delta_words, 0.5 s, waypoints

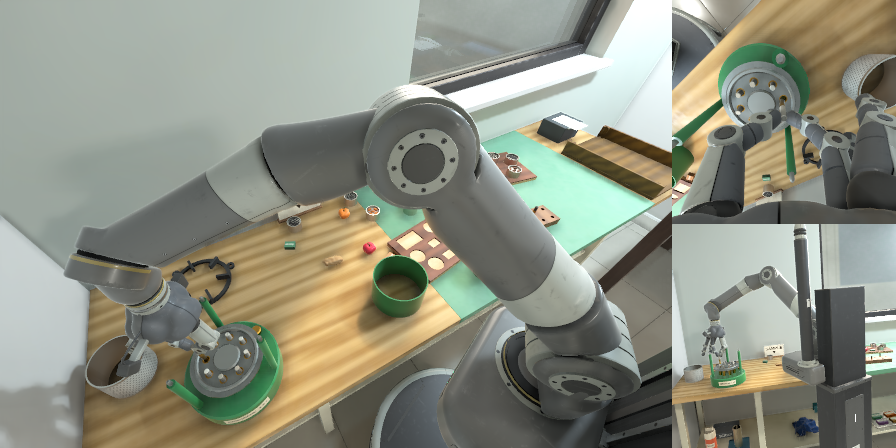R -305 583 243, -2 100 0, -98 -2 18, 4, tips 0 -15 175, 30 101 174, 0 12 178, -30 101 174. Camera 767, -3 72 69, 100 4 0

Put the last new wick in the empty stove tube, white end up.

R down 5 tipaway 0 close 4t500510496i500500500m500483493r500500500
